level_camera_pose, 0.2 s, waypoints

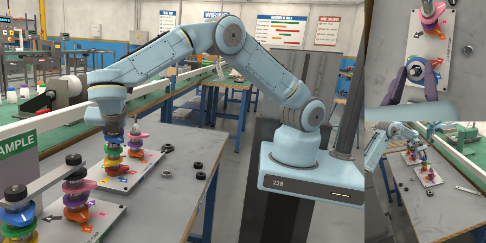R -164 252 748, 0 76 65, 100 0 0, 34. Camera 404, 2 27 96, 100 -6 0
R459563437500576565600500500034

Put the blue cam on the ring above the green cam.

R459565437500577564600500500046
